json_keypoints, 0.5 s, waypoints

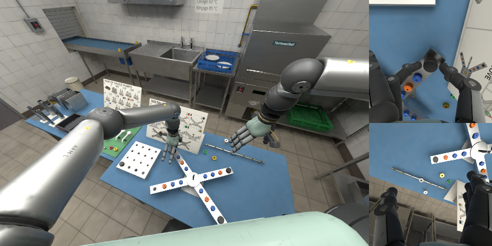R 397 -324 335, 0 0 -100, 0 100 0, 126, tips 0 -75 145, 23 74 147, 0 74 147, -23 74 147. L 553 8 87, -9 4 -100, 86 -50 -9, 33, tips 0 26 144, 23 -99 132, 0 -24 146, -23 -96 135. Base. Head -7 47. Camera 135 -12 781, 68 -8 -73, -12 -99 0
{"right": {"points": [397.1, -323.8, 454.9, 396.9, -396.9, 335.0, 396.6, -250.8, 334.8], "thumb": [0.0, -75.3, 145.1], "index": [23.0, 73.7, 146.7], "middle": [0.0, 73.7, 146.7], "ring": [-23.0, 73.7, 146.7]}, "left": {"points": [563.5, 3.2, 206.6, 575.7, -5.5, 84.6, 530.5, 20.7, 89.6], "thumb": [0.0, 25.9, 144.4], "index": [23.0, -99.3, 132.2], "middle": [0.0, -24.3, 146.4], "ring": [-23.0, -96.1, 134.8]}, "base": [0.0, 0.0, 0.000], "head": [-0.116, 0.820]}

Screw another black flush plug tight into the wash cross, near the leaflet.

{"right": {"points": [397.0, -323.4, 455.1, 396.8, -396.8, 335.3, 396.6, -250.7, 334.9], "index": [23.0, 73.6, 146.8], "middle": [0.0, 73.6, 146.8], "ring": [-23.0, 73.6, 146.8]}, "left": {"points": [565.0, 9.4, 205.8, 574.5, 9.3, 84.2, 532.3, 5.1, 88.4], "thumb": [0.0, 20.9, 144.4], "index": [23.0, -102.3, 129.2], "middle": [0.0, -18.4, 146.4], "ring": [-23.0, -102.2, 128.8]}}
